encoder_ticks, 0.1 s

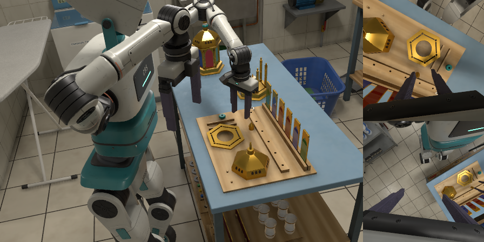R joints 155 48 -116 111 -43 100 -104, 320 -220 402, 0 0 -100, 32 95 0, 128. L joints 106 43 -118 107 -84 75 -65, 437 219 100, -2 6 -100, -82 57 5, 52. Torso joints 390. Base. Camera 534 -1049 982, -21 79 -58, 98 19 -10
3817,2589,726,3305,1563,3190,864,128,3257,2535,711,3263,1096,2900,1314,52,390,0,0,2048

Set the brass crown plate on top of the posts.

3817,2589,726,3305,1563,3189,864,128,3216,2454,724,3257,1082,2879,1372,52,390,0,0,2048
